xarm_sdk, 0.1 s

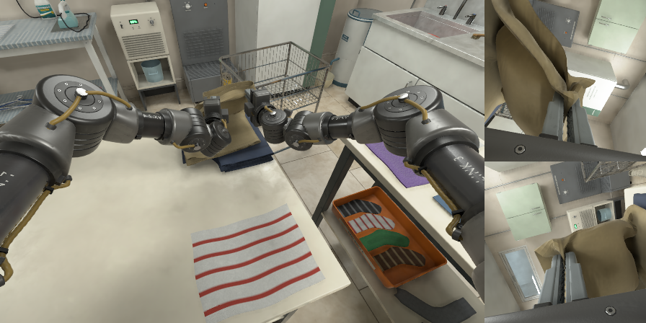R 819 -89 1046, 96 25 -9, -9 -1 -100, 4. L 792 30 1040, 100 0 -9, 9 1 100, 7. Base. Head -5 48. Camera 129 -7 1473, 67 -6 -74, -9 -100 0
right.set_servo_cartesian([819.2, -88.6, 1045.6, -95.0, 0.9, -75.3])
right.set_gripper_position(33)
left.set_servo_cartesian([792.1, 29.8, 1040.3, 95.4, 0.5, 89.9])
left.set_gripper_position(51)
base.move(0.0, 0.0, 0.0)
head.move(-5.0, 47.9)

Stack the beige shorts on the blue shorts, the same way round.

right.set_servo_cartesian([808.1, -92.7, 1035.3, -94.7, 1.2, -75.2])
right.set_gripper_position(0)
left.set_servo_cartesian([780.9, 25.7, 1030.0, 95.3, 0.4, 90.0])
left.set_gripper_position(35)
base.move(-0.1, 0.0, 0.0)
head.move(-5.1, 47.9)
